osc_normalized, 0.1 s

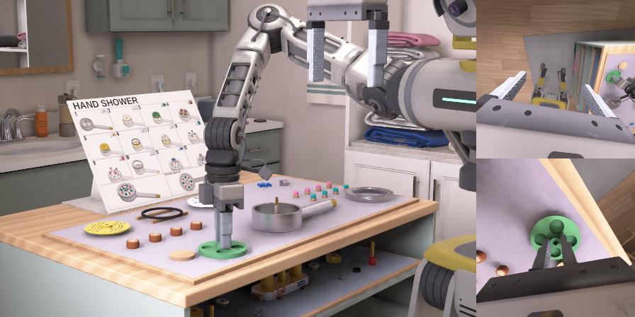R 340 -370 33, 0 0 -100, 23 97 0, 20. L 401 44 377, 0 0 -100, 0 -100 0, 110. Base. Camera 1066 803 442, -54 -83 -18, -84 54 0

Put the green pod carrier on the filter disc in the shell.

[-0.016, -0.008, 0.070, 0.000, 0.000, 0.000, 0.82, 0.000, 0.000, 0.000, 0.000, 0.000, 0.000, -1.00, 0.000, 0.000, 0.000]
